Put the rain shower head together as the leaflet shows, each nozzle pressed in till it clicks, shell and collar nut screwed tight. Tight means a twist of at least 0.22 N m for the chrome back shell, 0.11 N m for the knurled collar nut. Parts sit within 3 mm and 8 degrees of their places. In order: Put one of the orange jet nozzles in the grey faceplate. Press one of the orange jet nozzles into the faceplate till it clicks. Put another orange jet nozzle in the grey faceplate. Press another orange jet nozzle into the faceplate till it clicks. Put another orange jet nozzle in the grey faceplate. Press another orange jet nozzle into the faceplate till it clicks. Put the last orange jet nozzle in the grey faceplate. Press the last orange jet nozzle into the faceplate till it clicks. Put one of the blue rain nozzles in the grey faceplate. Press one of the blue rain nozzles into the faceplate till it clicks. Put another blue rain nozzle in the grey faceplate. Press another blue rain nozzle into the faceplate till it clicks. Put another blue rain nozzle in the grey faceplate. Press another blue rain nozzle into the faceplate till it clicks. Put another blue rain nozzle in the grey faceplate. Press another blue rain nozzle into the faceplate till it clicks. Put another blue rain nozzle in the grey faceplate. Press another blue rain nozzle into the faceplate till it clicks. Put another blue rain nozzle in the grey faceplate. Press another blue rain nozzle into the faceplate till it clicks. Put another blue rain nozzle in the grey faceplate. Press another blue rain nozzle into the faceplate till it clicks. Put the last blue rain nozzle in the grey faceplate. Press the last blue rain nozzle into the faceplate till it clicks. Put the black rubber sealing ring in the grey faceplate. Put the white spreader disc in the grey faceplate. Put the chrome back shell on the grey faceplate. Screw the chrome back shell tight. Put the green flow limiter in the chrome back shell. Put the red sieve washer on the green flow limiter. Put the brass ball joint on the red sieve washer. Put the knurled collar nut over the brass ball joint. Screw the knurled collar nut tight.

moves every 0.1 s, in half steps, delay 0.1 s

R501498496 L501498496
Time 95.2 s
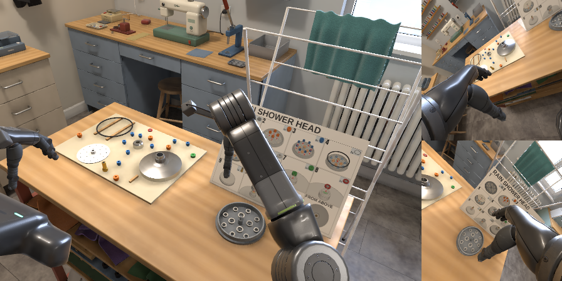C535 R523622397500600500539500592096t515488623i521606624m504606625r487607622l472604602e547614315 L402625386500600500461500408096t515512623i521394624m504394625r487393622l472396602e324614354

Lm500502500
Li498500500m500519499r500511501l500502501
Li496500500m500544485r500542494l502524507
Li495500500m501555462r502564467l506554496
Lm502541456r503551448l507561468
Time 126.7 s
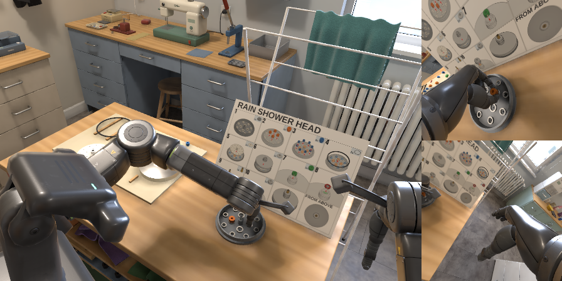C535 R586623339500600500555500584096t515488623i521606624m504606625r487607622l472604602e566623258 L539680398500600500472500404006t515469625i516439626m507456569r490459561l479460556e460619406

hold
Lt501497499i500503499
Lt500501500i500501500
Li500499500
Lt500502500i500498500
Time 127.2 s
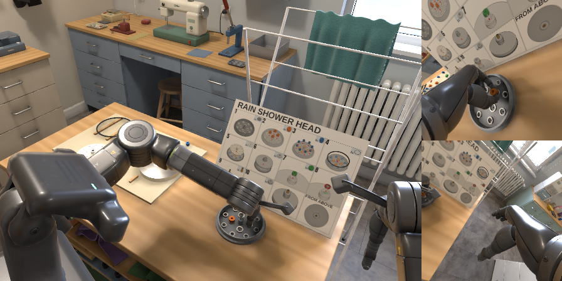C535 R586623339500600500555500584096t515488623i521606624m504606625r487607622l472604602e566623258 L539680398500600500472500404008t515470625i516438626m507456569r490459561l479460556e460619406

Lt500502500i500497500
Lt500503500i500497500
Li499495500m500500502r500500502l500500501
Ll500500502
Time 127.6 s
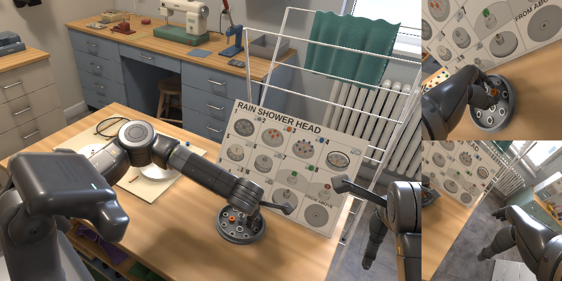C535 R586623339500600500555500584096t515488623i521606624m504606625r487607622l472604602e566623258 L539680398500600500472500404013t515473625i516435626m507456569r490459562l479460556e460619406

Li499498500m500500502
Lm500500502r500500502l500500502
L498496501m499500502r500500502
L498488501m499500502e501488496
L495482497m500500502r500500502l501501501
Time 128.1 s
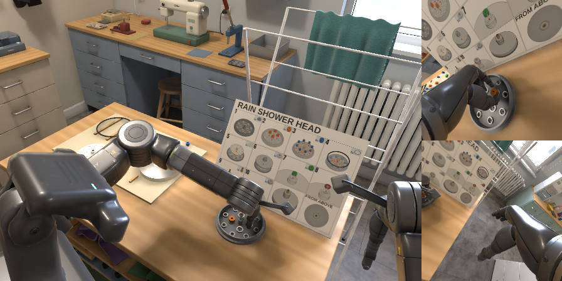C535 R586623339500600500555500584096t515488623i521606624m504606625r487607622l472604602e566623258 L539680398500600500472499404014t515474625i515433626m506457572r490459565l478460558e460618406

L488478491r500501501
L486480490
hold
hold
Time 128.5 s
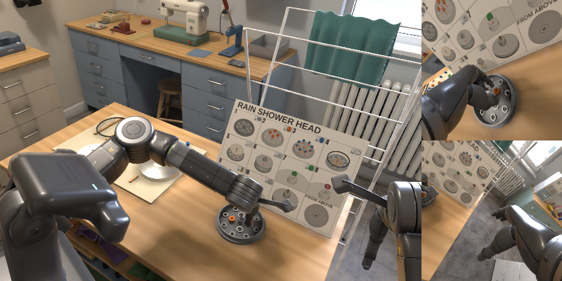C535 R586623339500600500555500584096t515488623i521606624m504606625r487607622l472604602e566623258 L538677397500600500472500404014t515474625i515433626m507457574r490460566l479461559e459615406

hold
hold
hold
Lt500496500i500506500
Lt500494500i501508500
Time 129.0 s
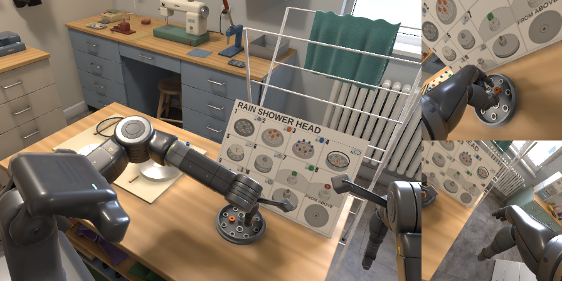C535 R586623339500600500555500584096t515488623i521606624m504606625r487607622l472604602e566623258 L538677397500600500472500404014t515474625i515433626m507457574r490460566l479461559e459615406

Li501508500
Lt500495500i501508500
Lt500495500i501508500
Lt500495500i501508499
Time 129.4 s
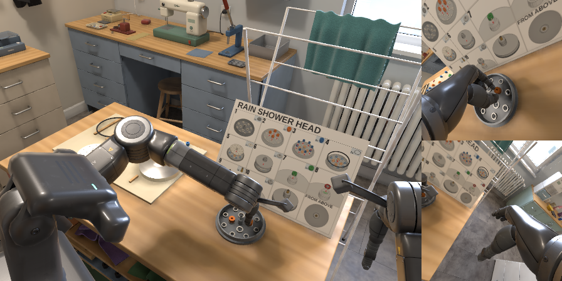C535 R586623339500600500555500584096t515488623i521606624m504606625r487607622l472604602e566623258 L538677397500600500472500404003t515467625i516443627m507457574r490460566l479461559e459615406

Lt500495500
Lt500495500
Lt500494500
L498500500t500497499i500502499
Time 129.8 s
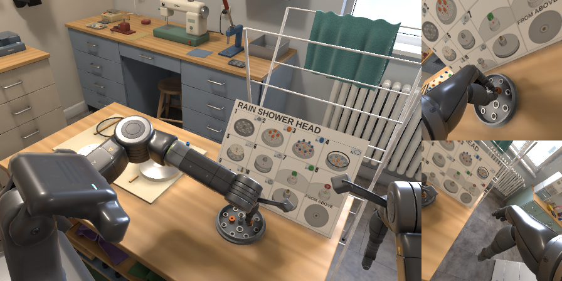C535 R586623339500600500555500584096t515488623i521606624m504606625r487607622l472604602e566623258 L538677397500600500472500404000t515462625i517448626m507457574r490460566l479461559e459615406

L496504499t501493498i501507498m500500499r500500499l500500499
L496510501t501495498i501506498m500500497r500500497l500500498
L495514503l500500497
L495516503m500500497r500500497
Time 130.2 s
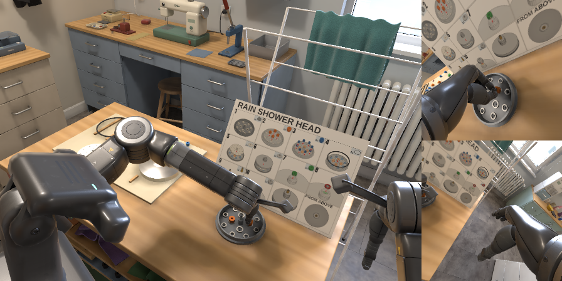C535 R586623339500600500555500584096t515488623i521606624m504606625r487607622l472604602e566623258 L538678397500600500472500404000t515461625i517450625m507457572r490460563l478461557e459616406

L494520500m500500497r500499498l500499498
L494522500r500499498
Lt500495498
Li500502499r500499499
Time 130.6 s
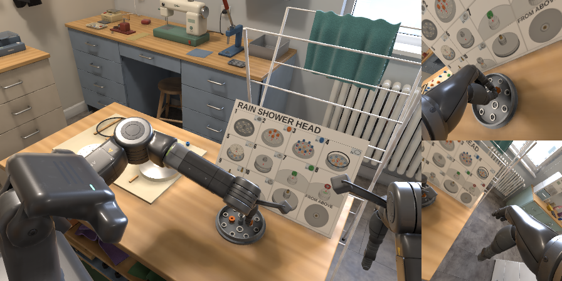C535 R586623339500600500555500584096t515488623i521606624m504606625r487607622l472604602e566623258 L538678397501600500472501404000t515462625i517451625m507457569r490459561l478460555e459617407

hold
L495518497t500495498
L495510497t500500499i500496501m500500501r500500501l501500501
L497498495t500509500i499486502m500500503r500500502l500500502
L497480497t500515500i498480501m500500505r500499503
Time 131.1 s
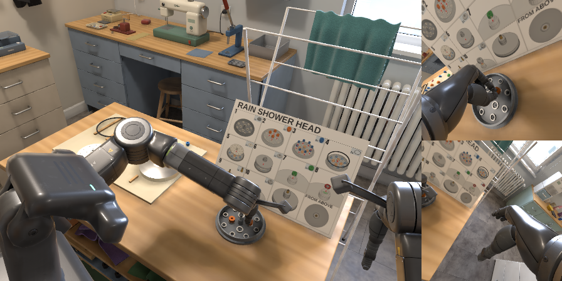C535 R586623339500600500555500584096t515488623i521606624m504606625r487607622l472604602e566623258 L538678397500600500472500404000t515464624i517449625m507457570r490459562l479460556e459617406

L495462503i498479500r500500502l500500502
L478450521500504500500r500500502
L458452543500506500500i499496500e448474528
L435466570500506500500r500500502l500500501e421480544
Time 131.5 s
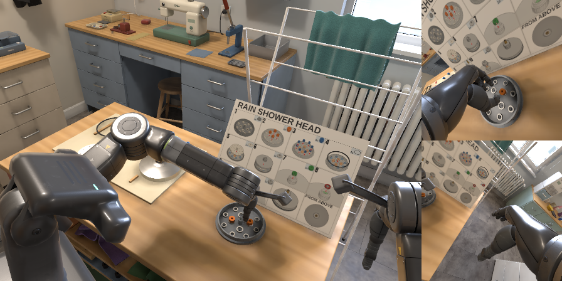C535 R586623339500600500555500584096t515488623i521606624m504606625r487607622l472604602e566623258 L533669403500600500469500405019t515477624i515428625m507457574r490459564l478460558e454613409

L422482588500506500500r500501501e405492550
L415496598498506500500t500499500i500501500r500501501e399508551
L417496599498508500500r500501501l501501501e394510543
L413500598500508500500e394514535
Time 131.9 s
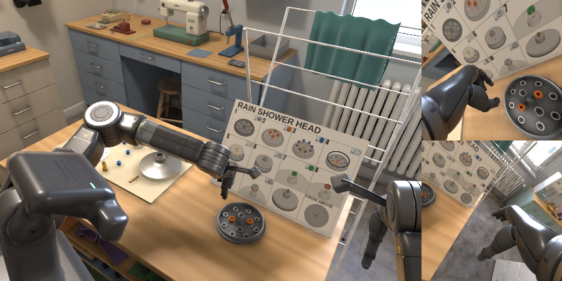C535 R586623339500600500555500584096t515488623i521606624m504606625r487607622l472604602e566623258 L516668423500600499464499407019t515476624i515429626m507457574r490460566l478461559e432613420

L414498596502506500500i500501500e396518527
L413496598500506500500e398518520
L414500596500506500500e404520513
L413498598500506500500e408520506
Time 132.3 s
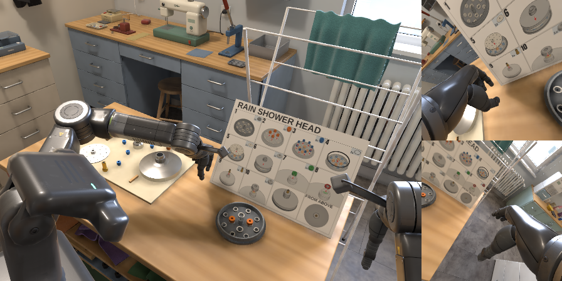C535 R586623339500600500555500584096t515488623i521606624m504606625r487607622l472604602e566623258 L500668441500600499460499408018t515476624i515429626m507457574r490460566l479461560e410616424

L413500598500506500500e417524502
L415496598500506500500e424522497
L416498596502506500500e434522494
L415496598502506500500e440518493
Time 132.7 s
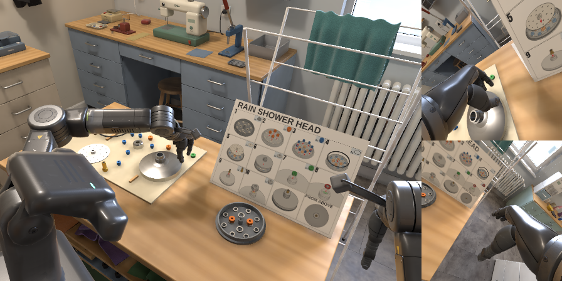C535 R586623339500600500555500584096t515488623i521606624m504606625r487607622l472604602e566623258 L483668462500600499456499410018t515476624i515430626m507457574r490460566l479461560e394621424

L414498596500506500500
L416498596500506500500
L416498596500508500500
L419500591502508500500
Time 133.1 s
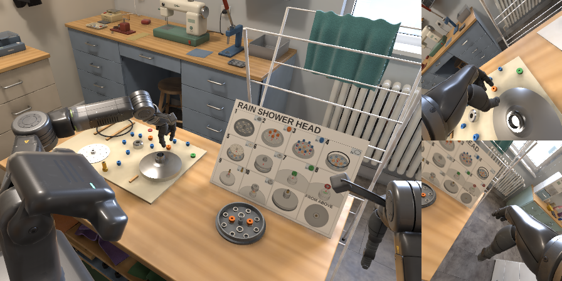C535 R586623339500600500555500584096t515488623i521606624m504606625r487607622l472604602e566623258 L465668483500600499452499412018t515476624i515430626m507457574r490460566l479461560e385625422

L422502588502506500500e490506498
L434508574502506500500
L446512561502506500500
L466522537
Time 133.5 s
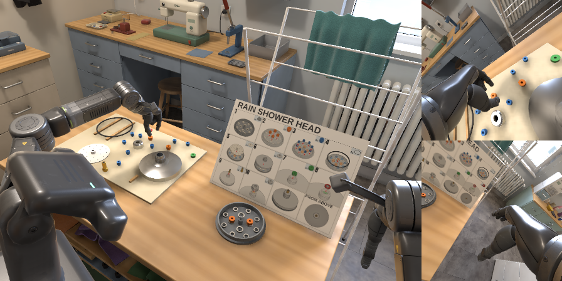C535 R586623339500600500555500584096t515488623i521606624m504606625r487607622l472604602e566623258 L451670499500600499448499415018t515476624i515430626m507457574r490460566l479461560e384627422

L483526518502502500500
L495516505
hold
L501496496
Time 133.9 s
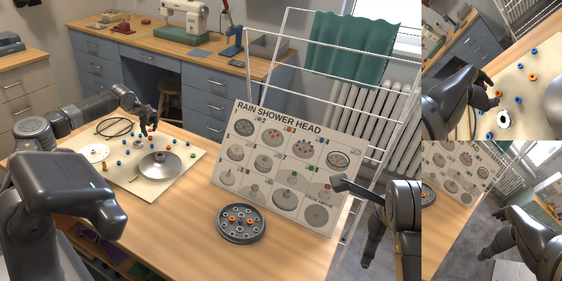C535 R586623339500600500555500584096t515488623i521606624m504606625r487607622l472604602e566623258 L449674502500600499447499415018t515476624i515430626m507457574r490460566l479461560e385628423

hold
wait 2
L501498496
L503496495
hold
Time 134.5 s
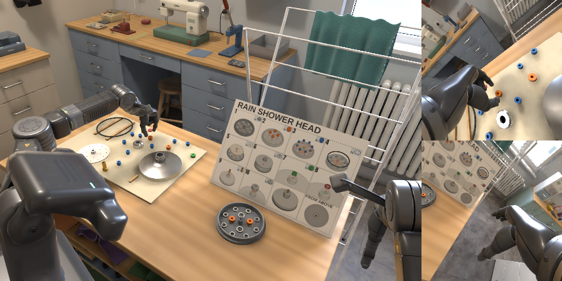C535 R586623339500600500555500584096t515488623i521606624m504606625r487607622l472604602e566623258 L449674502499600500447499415018t515476624i515430626m507457574r490460566l479461560e385628422

L501496496
hold
hold
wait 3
L497514497500500498500
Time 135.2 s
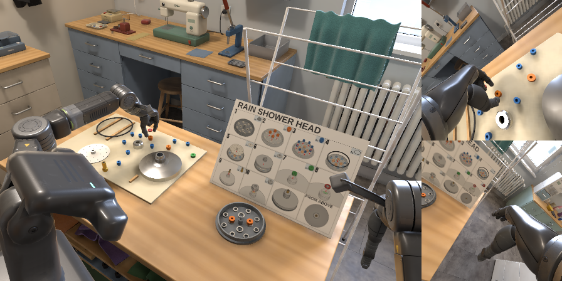C535 R586623339500600500555500584096t515488623i521606624m504606625r487607622l472604602e566623258 L450674502500600500447500415018t515476624i515430626m507457574r490460566l479461560e385628422

L495528497
L495530497
L499518498
L500508498
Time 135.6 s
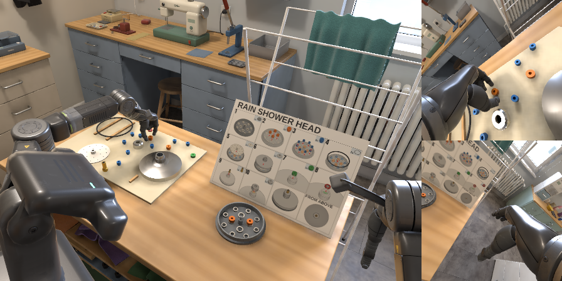C535 R586623339500600500555500584096t515488623i521606624m504606625r487607622l472604602e566623258 L449680501500600500447500415018t515476624i515430626m507457574r490460566l479461560e384630422

hold
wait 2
Lt500496500i500505500
hold
Lt500496500i500506500
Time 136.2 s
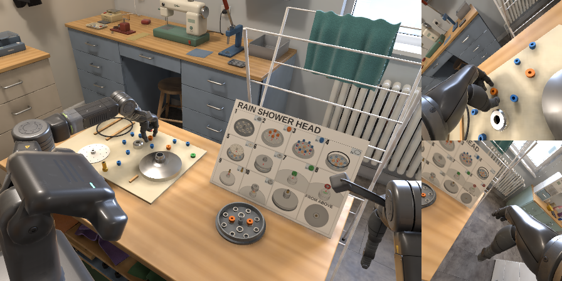C535 R586623339500600500555500584096t515488623i521606624m504606625r487607622l472604602e566623258 L449680501500600500447500415015t515474624i515432626m507457574r490460566l479461560e384630422

Lt500496500i500506500
Li501505500
Lt500496500i501506500
Lt500496500i501506500
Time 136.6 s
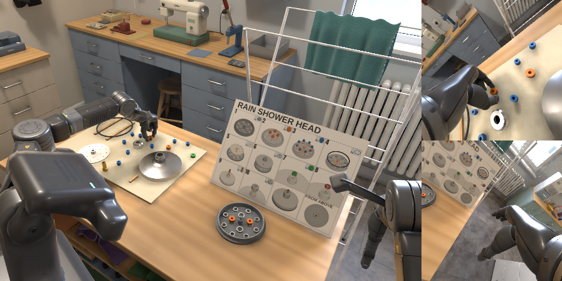C535 R586623339500600500555500584096t515488623i521606624m504606625r487607622l472604602e566623258 L449680501500600500447500415008t515470624i516438626m507457574r490460566l479461560e384630422

Lt500498500i500503499
Lt500497499i500504498m500500498r500500498l500500498
Lm500500497r500500497
L499486496500502500500l500500497
